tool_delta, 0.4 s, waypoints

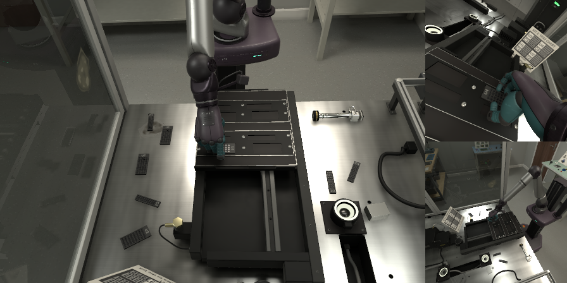R -17 769 592, 18 98 -1, -5 0 -100, 17, tips 17 24 107, 18 68 108, 6 45 63, -10 42 56, -22 42 51. Base. Camera 1706, -4 78 63, 100 6 0

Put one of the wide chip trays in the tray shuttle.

R500500500500500500501t500499500i500501500m500500500r500499501l500500500 B500500500
